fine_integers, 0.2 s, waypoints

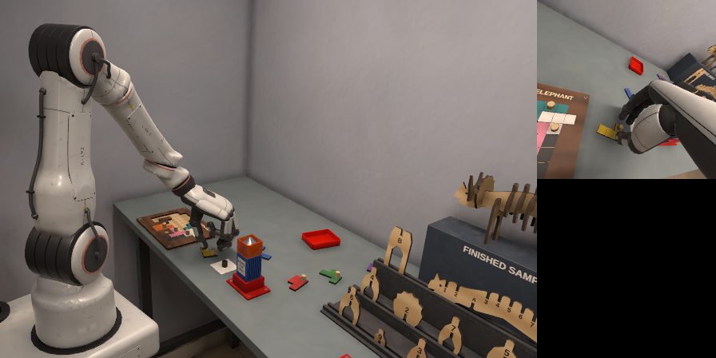R 502 95 42, 0 1 -100, 82 -58 -1, 25, tips 22 44 177, 34 90 178, 9 90 178, -14 57 93, -30 56 84. Base. Camera -255 -775 665, 70 62 -34, 67 -74 5
50234,9477,4157,-27777,-14408,-90,2473,2155,4353,17676,3394,8959,17793,908,8954,17825,-1366,5705,9334,-3018,5572,8413,0,0,0

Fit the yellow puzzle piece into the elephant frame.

50277,9480,3695,-27859,-14457,-57,2517,2156,4297,17678,3388,9000,17826,906,8942,17824,-1372,5729,9292,-2989,5571,8428,-3,-5,-1
